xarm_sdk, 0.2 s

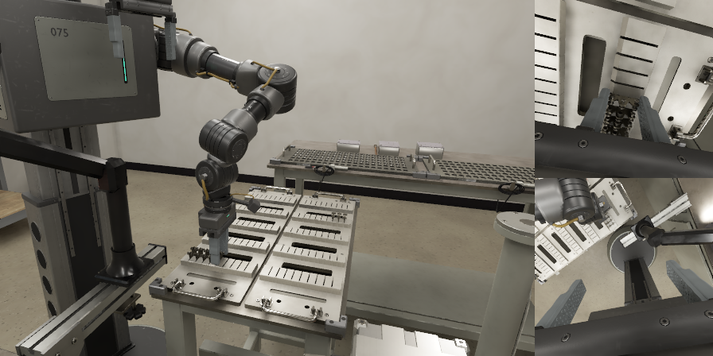R 317 20 501, 0 0 -100, 0 -100 0, 110. L 427 101 42, 0 0 -100, 36 -93 0, 39. Base. Camera 964 -421 479, -57 76 -31, 79 61 2
right.set_servo_cartesian([316.8, 19.5, 501.1, 180.0, 0.0, 0.0])
right.set_gripper_position(850)
left.set_servo_cartesian([427.0, 101.1, 42.1, -179.8, 0.0, 20.9])
left.set_gripper_position(300)
base.move(0.0, 0.0, 0.0)

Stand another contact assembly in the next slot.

left.set_servo_cartesian([427.0, 101.1, 42.0, -179.8, 0.0, 20.9])
left.set_gripper_position(416)
